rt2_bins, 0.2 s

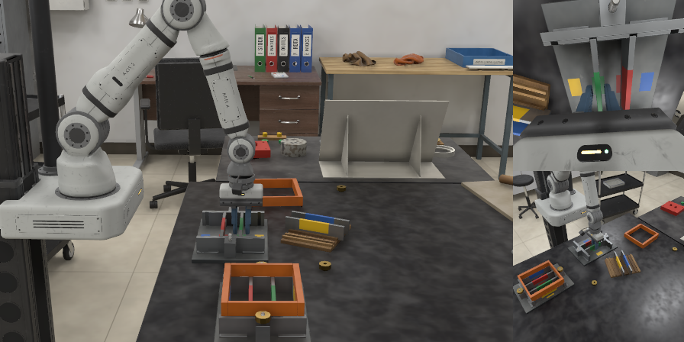R 460 5 37, 0 0 -100, -100 -2 0, 21. Base. Camera 543 -1612 719, -3 95 -31, 100 3 1

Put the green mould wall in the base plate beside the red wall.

0 128 128 128 128 128 128 200 128 128 128
